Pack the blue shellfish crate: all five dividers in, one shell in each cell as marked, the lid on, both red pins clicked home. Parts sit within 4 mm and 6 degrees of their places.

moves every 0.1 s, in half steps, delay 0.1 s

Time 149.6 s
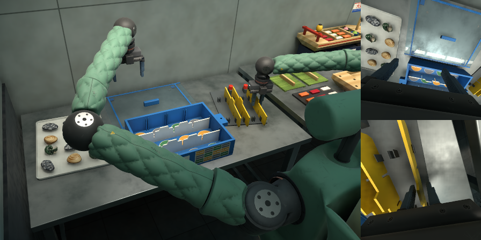C538 R601726572500600500599500515009e724651551 L447674541500600500591500541110e435646418

R502500498
hold
hold
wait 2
R502476500
R500448498
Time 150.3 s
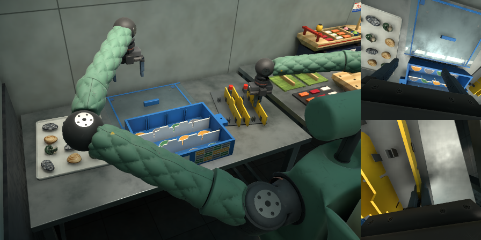C538 R601727572500600500599500515005e724651551 L447674541500600500591500541110e435646418

R492416492e486468497
R481402481e476458497
R458408464502496500500e454454504
R438432451500492500500e437462513
R423450440500490500500e419464518
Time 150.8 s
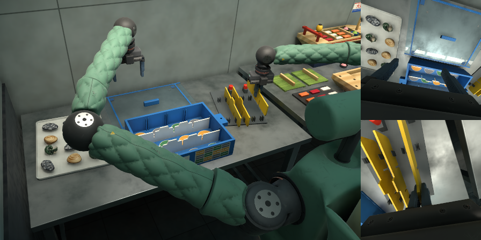C538 R595707567500600500599500516005e718640550 L447673541500600500591500541110e435646418

R417462436500490500500e413472520
R415472432500490500500e407476520
R417480432498492500500e407482518
R415484428500492502500e401480515
R417488432500490502500e402484513
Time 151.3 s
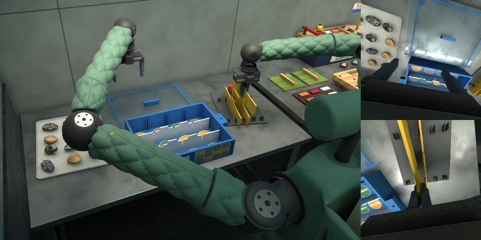C538 R575699552501600500597499524005e701633553 L447674541500600500591500541110e435646418

R417490432500490502500e396486509
R415496432500492500500e396492509
R415498430500492500500e392494505
R413500430500490502500e390496501
R415502430500490502500e392498497
